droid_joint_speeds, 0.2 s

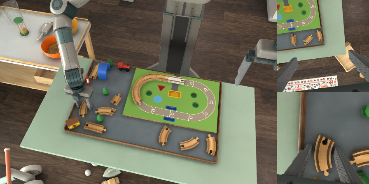R joints 44 51 -70 81 -115 69 32, 567 -431 24, 0 0 -100, 4 100 0, 56. L joints 113 41 -98 87 107 -98 46, 648 280 550, 0 0 -100, 0 100 0, 128. Torso joints 846. Base. Camera 1173 9 1203, -53 -12 -84, -22 98 -1

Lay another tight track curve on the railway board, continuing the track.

[-0.02, 0.02, 0.01, 0.04, -0.01, -0.04, 0.01, 0.87, 0.00, 0.00, 0.00, 0.00, 0.00, 0.00, 0.00, 0.00, 0.000, 0.000, 0.000, 0.00]
